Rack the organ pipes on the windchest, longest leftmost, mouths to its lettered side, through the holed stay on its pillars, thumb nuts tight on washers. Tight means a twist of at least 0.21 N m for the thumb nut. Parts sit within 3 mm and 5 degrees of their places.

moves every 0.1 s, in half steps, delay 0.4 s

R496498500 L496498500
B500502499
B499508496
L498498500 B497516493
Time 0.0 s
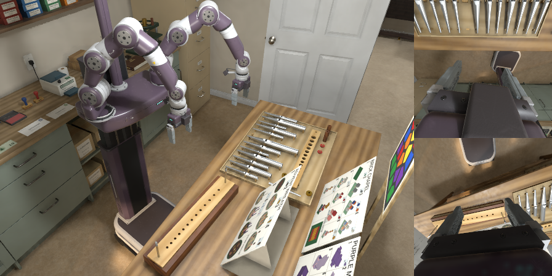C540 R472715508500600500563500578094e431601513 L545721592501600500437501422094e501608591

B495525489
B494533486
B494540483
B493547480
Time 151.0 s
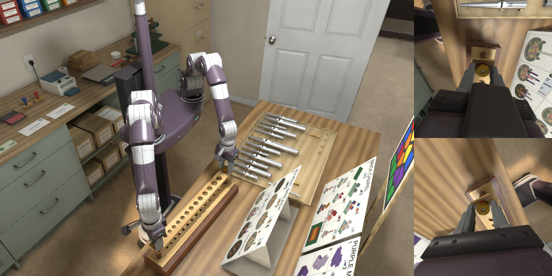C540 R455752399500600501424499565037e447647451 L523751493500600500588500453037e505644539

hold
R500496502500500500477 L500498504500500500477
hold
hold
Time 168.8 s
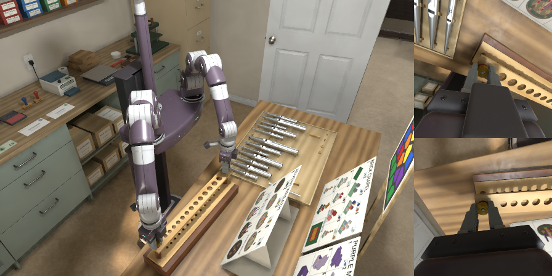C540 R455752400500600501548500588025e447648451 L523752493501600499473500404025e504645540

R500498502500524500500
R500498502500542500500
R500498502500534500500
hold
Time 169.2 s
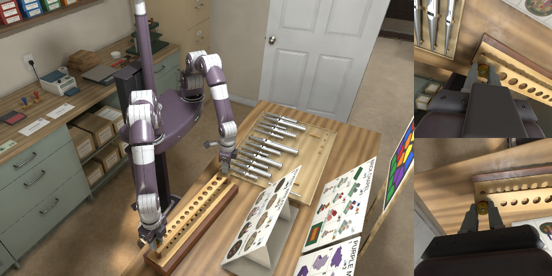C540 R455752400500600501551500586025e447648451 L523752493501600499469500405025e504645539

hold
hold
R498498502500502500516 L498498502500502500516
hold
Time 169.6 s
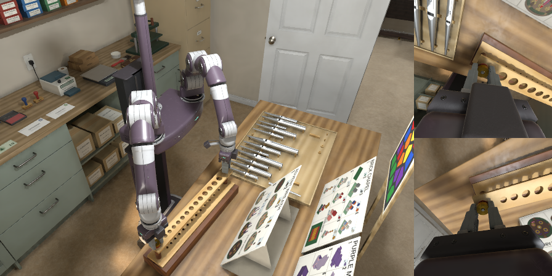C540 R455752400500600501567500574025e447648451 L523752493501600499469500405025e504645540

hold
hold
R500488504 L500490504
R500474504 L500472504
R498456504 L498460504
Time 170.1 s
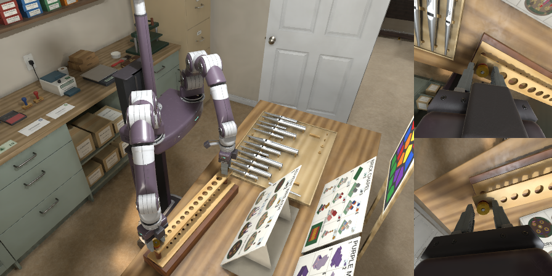C540 R455752399500600501568500574041e447648450 L523752493501600499468500405041e504645539

R498442504500502500500 L498458504
R498440504 L498468502
R500452504 L500484502
R500468502
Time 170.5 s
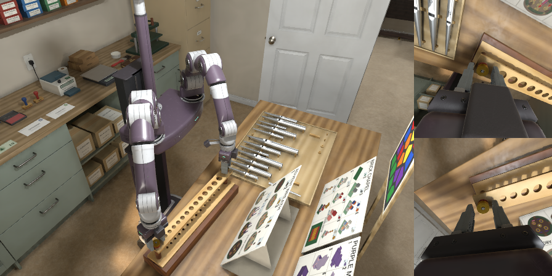C540 R455749399500600501568500574041e447645452 L523748493501600499468500405041e503642541

hold
hold
hold
hold
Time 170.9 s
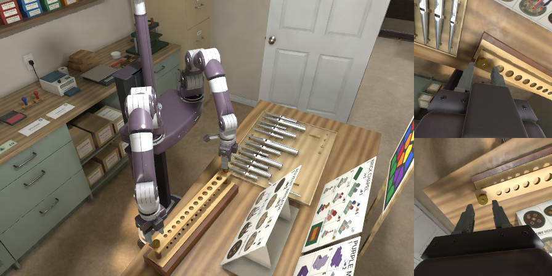C540 R455739400500600500568500573041e447640456 L523743494501600499468500405041e503640543

hold
hold
R498496504 L500498504
hold
hold
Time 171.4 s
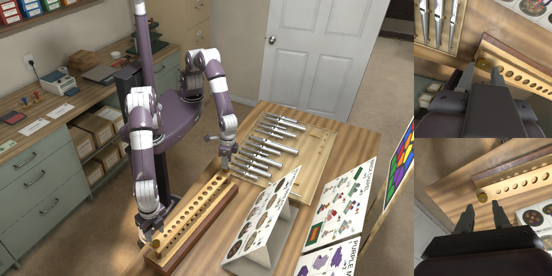C540 R455738400500600501568500573041e447640456 L523743493501600499468500405041e503640543

R498498502
hold
B500500499
B499504492
B499511479
B498519464
B497526451
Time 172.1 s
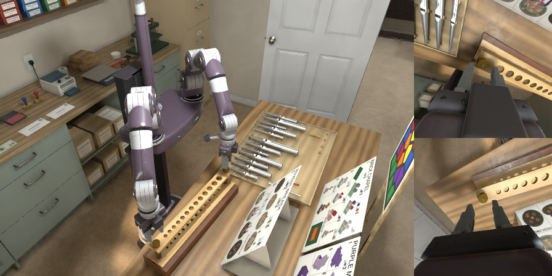C540 R455738400500600501568500573041e446640456 L523743494501600499468500405041e503640543

B497532439
B497536431
B497539425
B497540424
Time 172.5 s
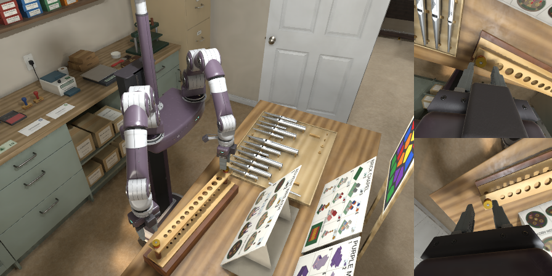C540 R447738402500600501572500569041e442639460 L520743493501600500463500407041e503640544

B498538426
B498535432
B497531441
B497525453
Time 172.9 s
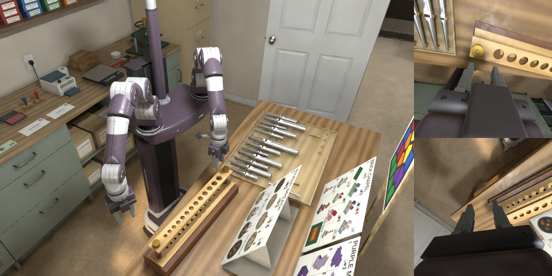C540 R419738422500600501586500551041e426640481 L511743494501600499444500417041e506640547

B498517467
B499509482
R500500500
hold
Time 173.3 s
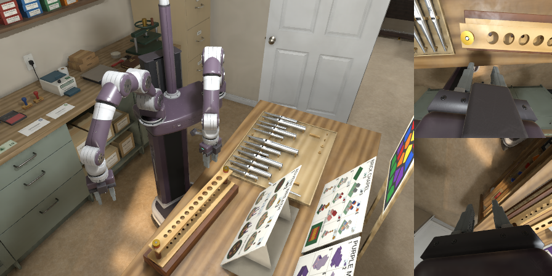C540 R400738442500600501594500535041e417640497 L503743496500600499429500429041e507640548

hold
hold
hold
hold
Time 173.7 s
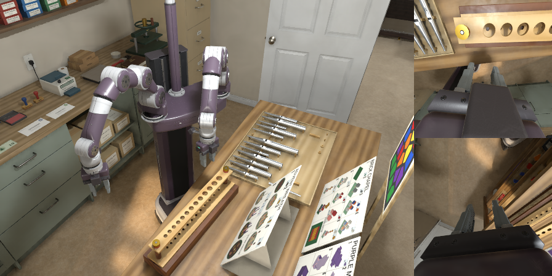C540 R396738447500600501595500530041e416640500 L501743496500600499426500433041e508640548

hold
hold
L510494501500508500483
L522486502498518500500
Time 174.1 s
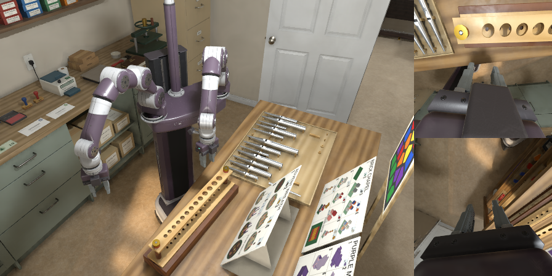C540 R396738447500600501595500530041e416640500 L501743496500600499426500433041e508640549

L538476503498532500500
L551472504498546498500
L560472503498552498500
L564476502498556498500
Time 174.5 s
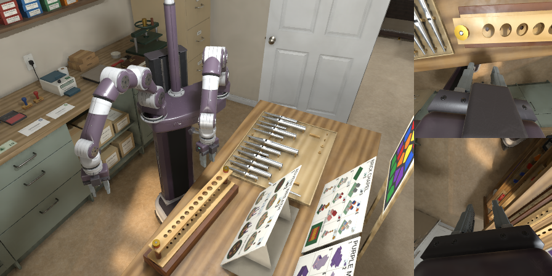C540 R396738447500600501595500530041e416640500 L503743496500600499423500436024e509639549

L564482500498558498500
L564488500496558498500
L564494502496556498500
L564498502498556498500
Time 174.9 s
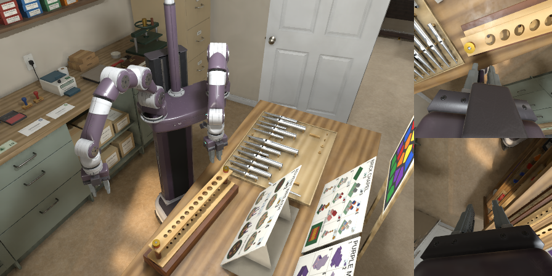C540 R396738447500600501595500530041e416640500 L514737496500600497407499464024e515636552

L564502502498558498500
L564504500496558498500
L564508502496558498500
L564512502496558498500
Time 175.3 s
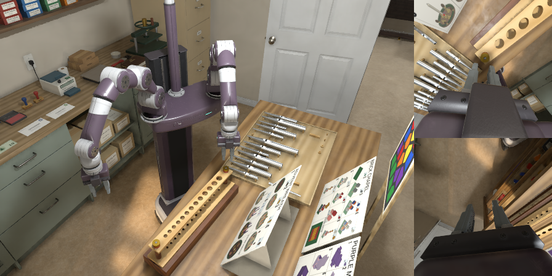C540 R396738447500600501595500530041e416640500 L527735496500600495400500505024e522635553

L564516502496558498500
L564520502496556498500
L564522500496556496500
L564528502496558496500
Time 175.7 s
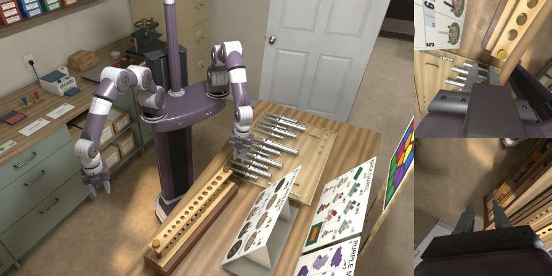C540 R396738447500600501595500530041e416640500 L539737495498600493409501540024e528637553

L564532502496558498500
L564534502496558498500
L564538502496556496500
L564542502496556496500
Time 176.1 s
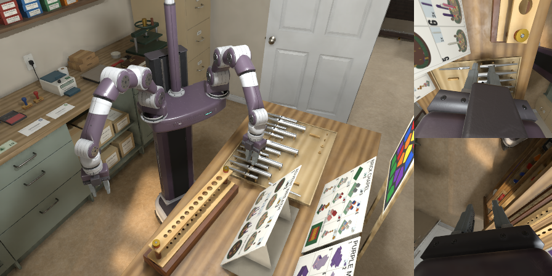C540 R396738447500600501595500530041e416640500 L554742495496600492437504577024e538642550

L564546502496558498500
L562550503496558498500
L564556502496558498500
L562562503496556498500
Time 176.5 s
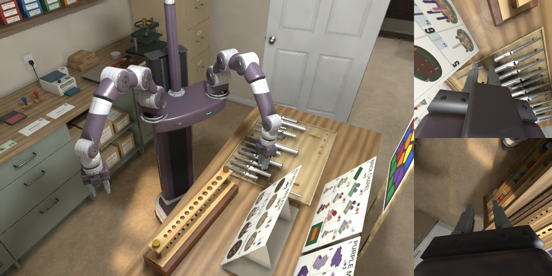C540 R396738447500600501595500530041e416640500 L567750495494599492474506596024e547651548

L560566503496554498500
L554564503496548496500
L540550503496536496500
L526532502496524498500
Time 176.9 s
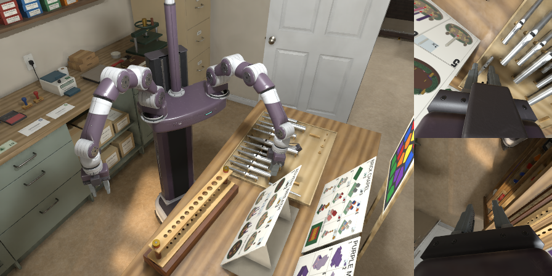C540 R396738447500600501595500530041e416640500 L579759495492599493510508599024e554661546

L512514501498512498500
hold
hold
hold
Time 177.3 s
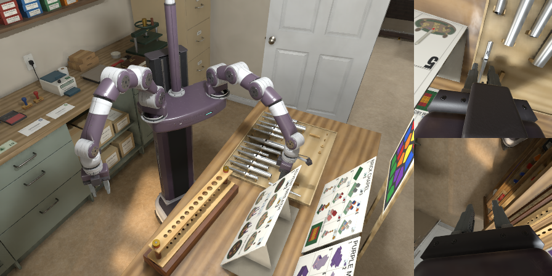C540 R396738447500600501595500530041e416640500 L590772495490599494543509590024e561676545

hold
hold
L502516500
L502532498498502500500
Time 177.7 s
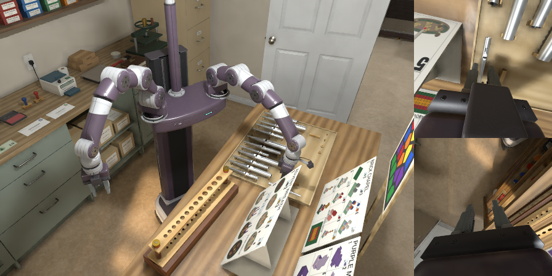C540 R396738447500600501595500530041e416640500 L592774495491599494548510587024e562679545

L502542498
L502540500
L500534502
L500524504
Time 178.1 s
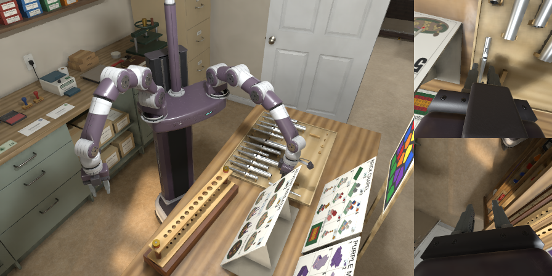C540 R396738447500600501595500530041e416640500 L592777495491599494548510587024e562682544

L498512504
hold
L500498502
hold
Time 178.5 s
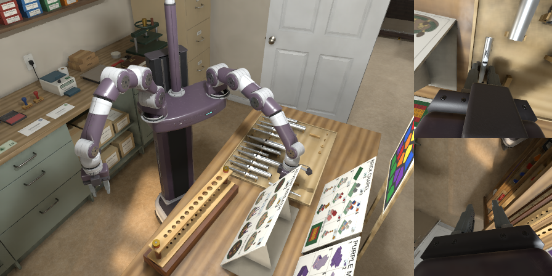C540 R396738447500600501595500530041e416640500 L592784494491599494548510587024e563688544

hold
L500500504
L500500504500500500484
L500500504
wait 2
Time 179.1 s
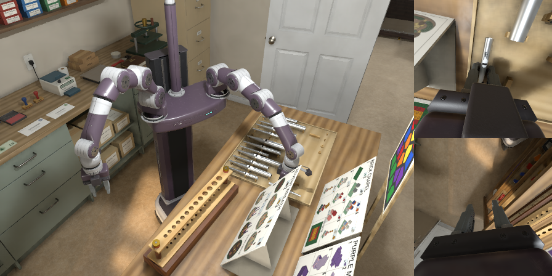C540 R396738447500600501595500530041e416640500 L592785494491599494548510587024e563689544

L500498504500500502495
L500488504
L503476506
L507458507
L507448511
L507452509
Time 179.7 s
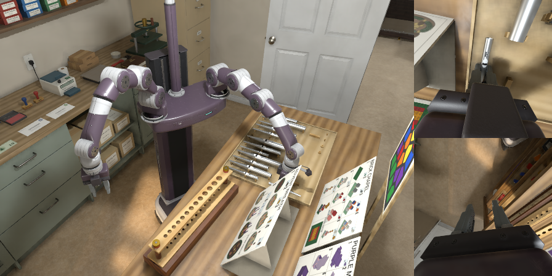C540 R396738447500600501595500530041e416640500 L592785495490599494548510587013e563689544

L505468510500500500500
L505484506
hold
hold
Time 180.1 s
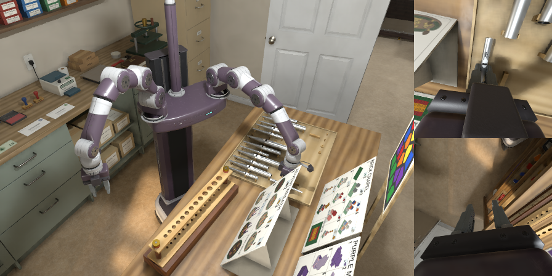C540 R396738447500600501595500530041e416640500 L593777496490599493548510587013e563681545

hold
hold
hold
R500494504 L498496504
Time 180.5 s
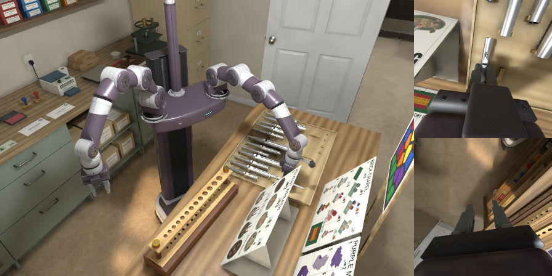C540 R396738447500600501595500530041e416640500 L594774496490599494548510587013e564680546

R500484502e502488498 L500486504e500488498
R500472502e500474498 L500472502e500476498
R500460504e500462498 L500458502e500464498
R500448504e502456502 L498448502e500454500
R500442504e502452502 L500444504e500450500
R500448504e502454500 L500448504e500456500
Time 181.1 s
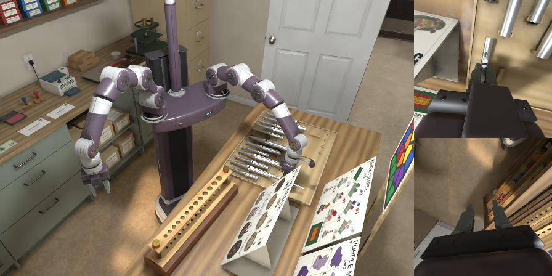C540 R396736447500600501595500530041e416639501 L594773496490599494548510587013e564678546

R500454502e500456498 L500454504e500460500
R502452502e502456498 L500454502e500458500
R502452502e502456498 L500454502e500458498
R500454504e500458498 L500454504e500458500
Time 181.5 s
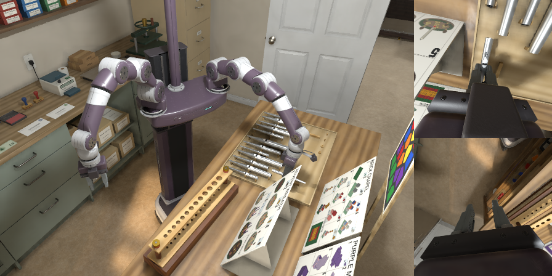C540 R396727447500600501595500530041e416630501 L594763496490599494548510587013e563668546

R498456504e500458498 L500454504e500460500
R500454504e500458498 L500454504e500460500
R500456504e500458498 L500456502e500460498
R500454502e502458498 L500456502e500460498
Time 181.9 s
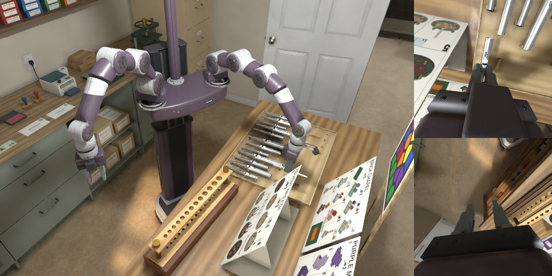C540 R396717447500600501595500530041e416620501 L594754496490599494548510587013e563659546

R500458502e500460498 L500458502e500462498
R500468504e499464494 L500468504e500470498
R500482504 L498482504
hold
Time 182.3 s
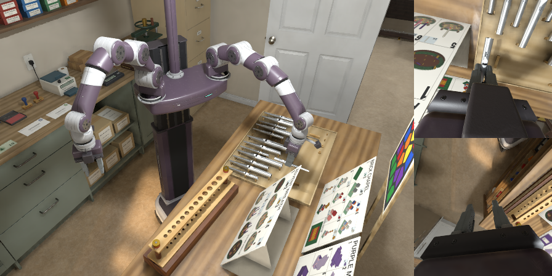C540 R396707447500600501595500530041e416609501 L594743496490599494548510587013e564648546

hold
hold
hold
B500500501
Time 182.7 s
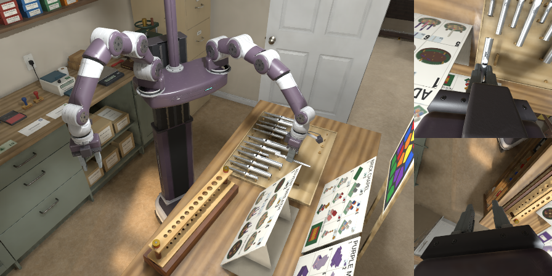C540 R396702447500600501595500530041e416604500 L594738496490599494548510587013e564643546

L500498504 B500499509
B500498523
B500496539
B500494552
B500493562
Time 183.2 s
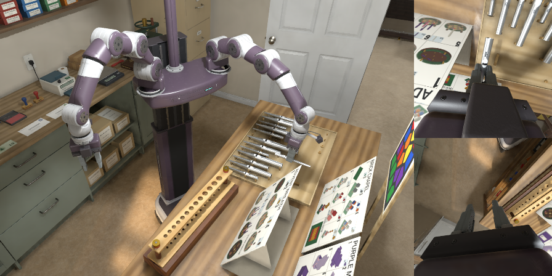C540 R396702447500600501595500531041e417604500 L594738497490599494548510587013e564643546

B499493570
B499492574
B500492574
B500492570
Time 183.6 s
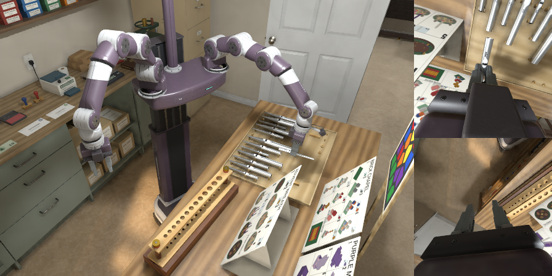C540 R413702438500600501591500542041e428604492 L603738512491599492537510592013e568643559

B500493562
B500495552
B500496539
B500498523
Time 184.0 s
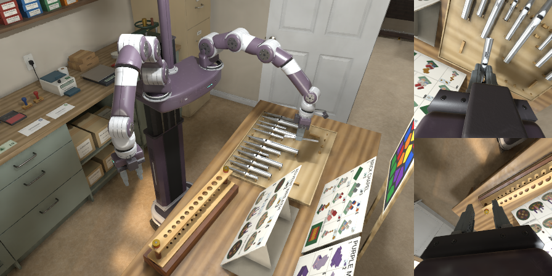C540 R440701430500600501581500558041e443604486 L613738537493599491519510598013e569643574

hold
hold
hold
hold
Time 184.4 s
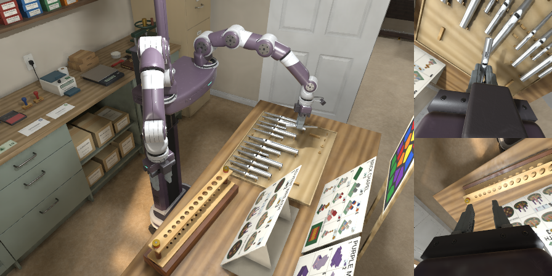C540 R464702426499600501572500570041e458604482 L618738559494599490504510599013e569643589

hold
hold
R505496510502508500497 L489500489498494498500
R512496517502518500500 L477504470496488496500
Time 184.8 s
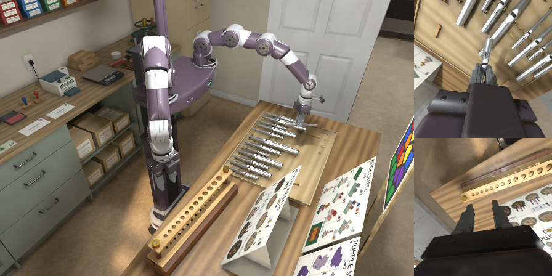C540 R466702426500600501570500571041e459604482 L619738561494599490502510599013e569643591

R520494526504532498500 L461508447492480495500
R529492536508542497500 L446510430489472491500
R534490541510550497500 L433510421487468487500
R536490545510554499500 L425508422485466485500
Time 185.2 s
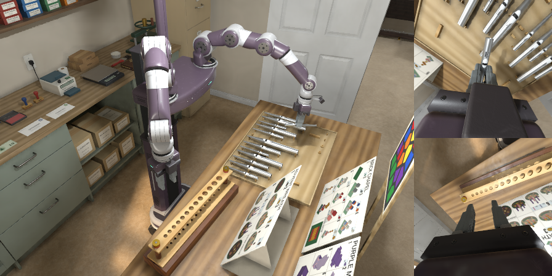C540 R467701427500600502575499567038e460603483 L617739558496599488498512599013e568642589

R536490547510556499500 L418502429484462481500
R536490547512554499500 L416498437484458477500
R532492541510548497500 L431490450482462477500
R527492536510542497500 L446484452478468482500
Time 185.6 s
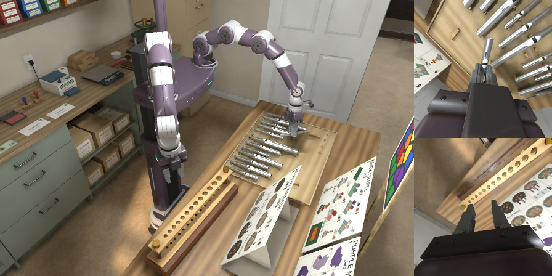C540 R474700435502600507593495537038e462601486 L604741542508598480478521595013e559635581

R527492534510538499500 L456480454477470484500
R532490539510544499500 L453474446469468487500
R532490545512550499500 L448466436459468489500
R532488549514554499500 L435460425450474498500
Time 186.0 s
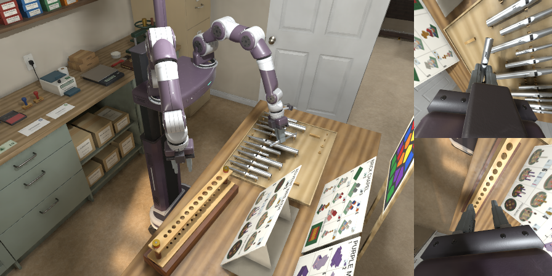C540 R480699442506599511600493505038e464599489 L591740531527593473460536584013e550629573

R532488549514554501500 L425460418447484509500
R532488547516554501500 L419460417445494517500
R534488547516554501500 L415460419448500523500
R534488547516554501500 L407462428452504530500
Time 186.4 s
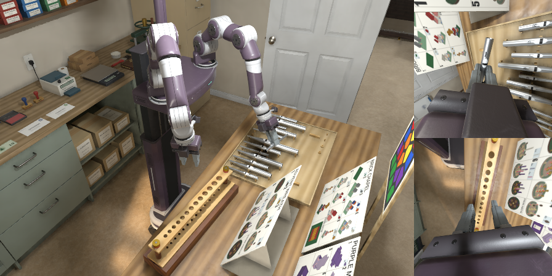C540 R487697450511598516596494472038e465597492 L580735518542581459447558561013e540625567

R534488547516554501500 L402462434455508534500
R530488548516554503500 L397462443459512536500
R530486550518554502500 L391462449463516539500
R530486550518554502500 L388460459467520541500
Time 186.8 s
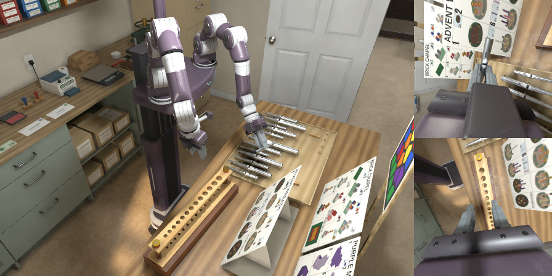C540 R494695459517596521577500436038e467594496 L563727501535566433436569534013e530625564

R528488548518552502500 L387460468472522543500
R528488546516550503500 L389462475476522542500
R524488540516544503500 L396466483479522538500
R517490531512534503500 L421472493484518529500
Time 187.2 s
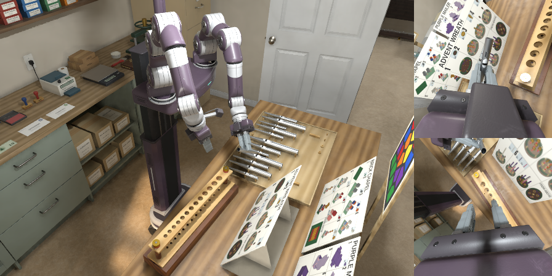C540 R501693470525594525542513410038e468590502 L538718488510549413419555521013e523625561

R510494521508522501500 L450482498490514519500
R505496514504510500500 L476490500495508510500
L492496501
hold
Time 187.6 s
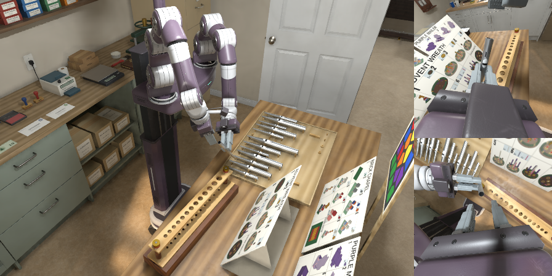C540 R506691477530592526511523403038e468588506 L517711483487535407410535526013e518626560

hold
R501512506
R503526510502500500500
R507538513
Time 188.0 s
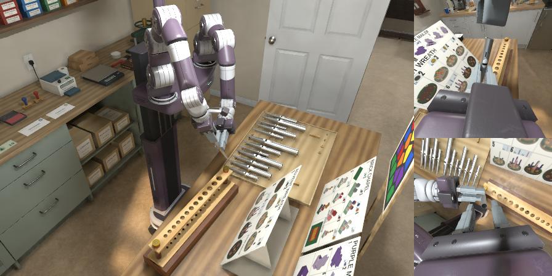C540 R507691479531591526507525403038e468588507 L514710483482532407409531529013e518626559

R511540513
R511536513
R509526511
R505514510
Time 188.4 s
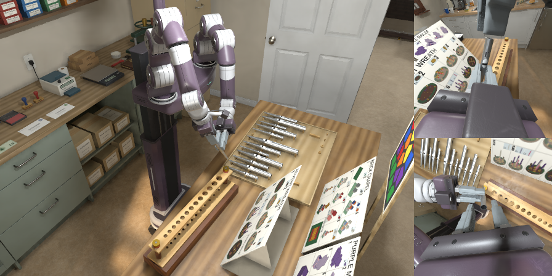C540 R508696480531591527507526404038e470590504 L514710483482533407410532529013e518626559

hold
hold
R498498502500500500470
hold
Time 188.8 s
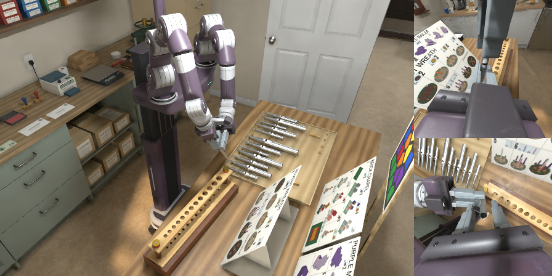C540 R510702481531591527507526404038e472593502 L514710483482533407410532529013e518626559

hold
hold
L498498504500500500516
R498496504498500500494
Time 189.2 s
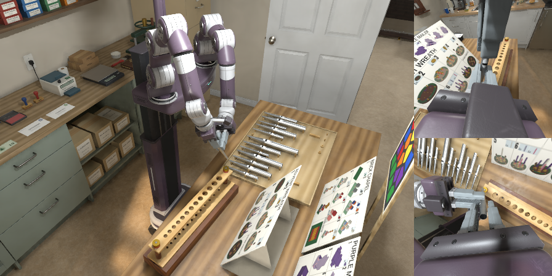C540 R510702482531591527507526404014e472593502 L514710483482533407410532529013e518626559

hold
hold
L500498504
L501494514
L502488526
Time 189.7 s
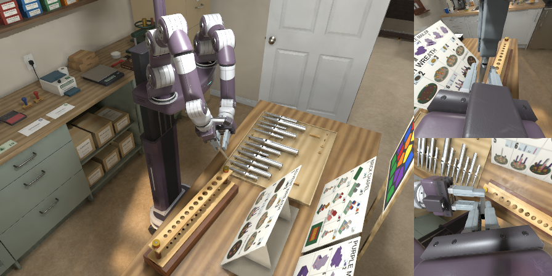C540 R510702481531591527507526404014e472593502 L514710483482533407410532529029e518626559

L499476538
L496464545
L489450533
L483446515
